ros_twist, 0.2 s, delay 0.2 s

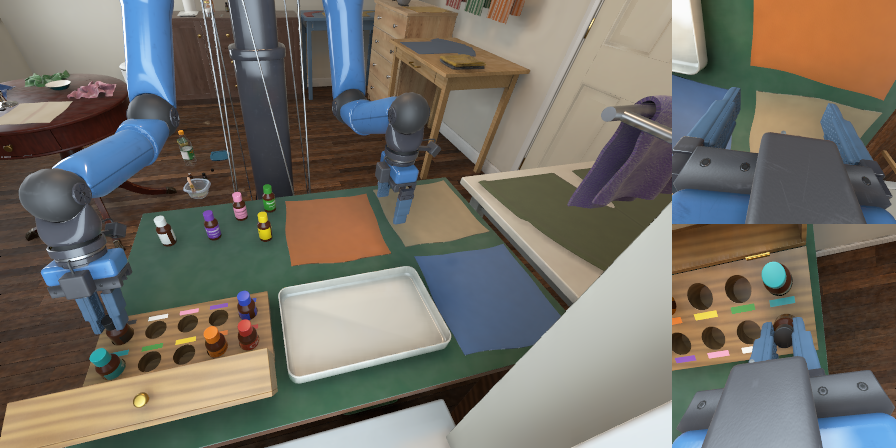R 662 -330 86, 34 0 -94, -1 -100 0, 21. L 498 244 112, 0 0 -100, -100 0 0, 94. Base. Camera 1023 -44 569, -71 21 -67, 25 97 3

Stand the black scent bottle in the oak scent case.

right_twist: {linear: {x: -0.002, y: 0.000, z: -0.013}, angular: {x: 0.00, y: 0.00, z: 0.00}}
right_gripper: {position: 0.000}
left_twist: {linear: {x: 0.000, y: 0.000, z: 0.000}, angular: {x: 0.00, y: 0.00, z: 0.00}}
left_gripper: {position: 0.094}
cmd_vel: {linear: {x: 0.000, y: 0.000}, angular: {z: 0.00}}
